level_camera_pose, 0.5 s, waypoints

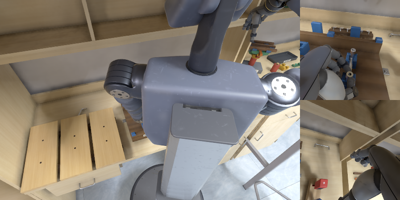R 436 337 729, 0 100 0, 14 0 99, 96, tips 15 -12 123, 21 106 124, 4 106 125, -13 107 122, -28 104 102. L 283 818 721, 42 72 55, 69 15 -71, 2, tips 18 -34 106, 18 -57 108, 6 -45 63, -10 -43 56, -22 -42 51. Base. Camera 1624, 0 72 69, 100 -1 0
R609584432500600500514500599096t500500500i500500500m500500500r500500500l500500500 L571704430542572555569515429002t500500500i500500500m500500500r500500500l500500500 B500500500

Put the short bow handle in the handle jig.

L571705431542572555569515429013t500507500i499492500m500501505r500502504l501503503
